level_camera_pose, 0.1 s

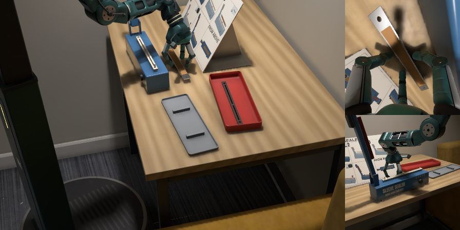R -21 1026 1654, 0 100 0, -74 0 68, 54, tips 0 -35 153, 30 18 153, -31 18 153. Base. Camera 1056, -3 61 79, 100 5 0
R495756664500600500426500568054t500500500i500500500m500500500 B500500500

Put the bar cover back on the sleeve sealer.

R494758663500600500426500568054i501501500
